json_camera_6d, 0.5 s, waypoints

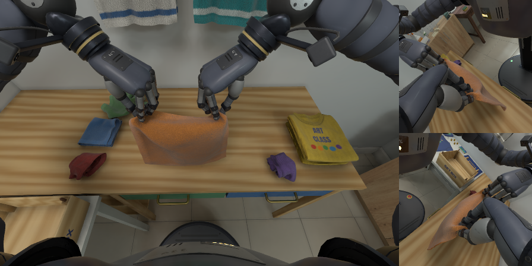R 41 -45 367, 0 59 81, -96 24 -17, 2, tips 12 35 125, 20 51 126, 3 52 125, -12 47 122, -27 49 109. L -131 -42 366, 0 59 81, -94 -27 19, 0, tips 16 -36 125, 23 -51 126, 3 -50 125, -13 -47 121, -28 -49 110. Base. Head 0 54. Camera 1355, 0 -58 -81
{"right": {"position": [0.041, -0.045, 0.367], "rotation": [0.291, 0.775, -0.562, -0.957, 0.235, -0.171], "gripper": 0.002, "thumb": [0.012, 0.035, 0.125], "index": [0.020, 0.051, 0.126], "middle": [0.003, 0.052, 0.125], "ring": [-0.012, 0.047, 0.122], "little": [-0.027, 0.049, 0.109]}, "left": {"position": [-0.131, -0.042, 0.366], "rotation": [-0.330, 0.762, -0.557, -0.944, -0.267, 0.193], "gripper": 0.000, "thumb": [0.016, -0.036, 0.125], "index": [0.023, -0.051, 0.126], "middle": [0.003, -0.050, 0.125], "ring": [-0.013, -0.047, 0.121], "little": [-0.028, -0.049, 0.110]}, "base": [0.000, 0.000, 0.000], "head": [0.001, 0.949]}

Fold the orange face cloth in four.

{"right": {"position": [0.041, -0.045, 0.367], "rotation": [0.291, 0.775, -0.562, -0.957, 0.236, -0.170], "gripper": 0.000, "thumb": [0.019, 0.069, 0.110], "index": [0.019, 0.033, 0.118], "middle": [0.004, 0.044, 0.121], "ring": [-0.012, 0.048, 0.122], "little": [-0.028, 0.050, 0.109]}, "left": {"position": [-0.131, -0.042, 0.365], "rotation": [-0.330, 0.762, -0.557, -0.944, -0.268, 0.193], "gripper": 0.000, "thumb": [0.019, -0.069, 0.110], "index": [0.019, -0.032, 0.117], "middle": [0.005, -0.041, 0.121], "ring": [-0.013, -0.047, 0.121], "little": [-0.027, -0.049, 0.110]}, "base": [0.000, 0.000, 0.000], "head": [0.002, 0.948]}
